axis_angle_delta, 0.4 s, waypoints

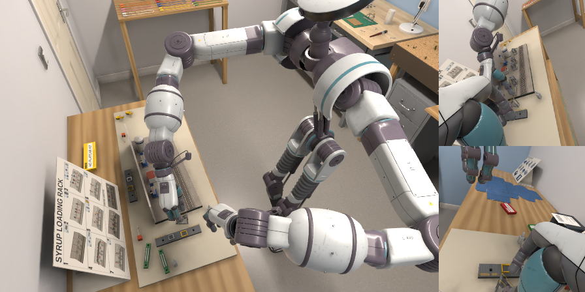R 653 216 961, -22 12 -97, 38 92 3, 12, tips 21 35 153, 23 81 155, 9 54 93. L 541 400 1081, 0 0 -100, -42 91 0, 51, tips 22 -22 153, 30 -93 155, 6 -94 155. Base. Camera 687 809 1958, -21 -64 -74, -95 31 -1

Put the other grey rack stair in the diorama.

right position: -0.1 0.2 -2.3; rotation: -0.33 -0.93 -0.14 0.1; gripper: 1.2; thumb: 0.0 0.0 0.0; index: 0.0 0.0 0.0; middle: 0.0 0.0 0.0
left position: 0.0 0.0 0.0; thumb: 0.0 0.1 0.0; middle: 0.0 0.0 0.0
base: 0.0 0.0 0.0
